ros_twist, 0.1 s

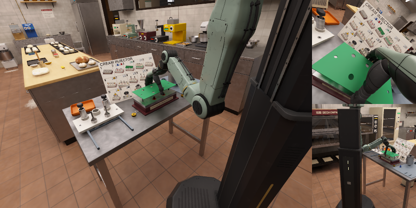R 382 -384 109, 2 -2 -100, 74 -67 3, 115, tips 20 -18 144, 27 132 145, 6 131 148, -16 132 142. Base. Camera 211 472 535, 16 -83 -53, -99 -15 -6

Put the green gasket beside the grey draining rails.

twist: {linear: {x: 0.045, y: 0.094, z: 0.009}, angular: {x: 0.00, y: 0.00, z: 0.00}}
gripper: {position: 0.115}
thumb: {thumb_x: 0.000, thumb_y: 0.000, thumb_z: 0.000}
index: {index_x: 0.000, index_y: 0.000, index_z: 0.000}
middle: {middle_x: 0.000, middle_y: 0.000, middle_z: 0.000}
ring: {ring_x: 0.000, ring_y: 0.000, ring_z: 0.000}
cmd_vel: {linear: {x: 0.000, y: 0.000}, angular: {z: 0.00}}
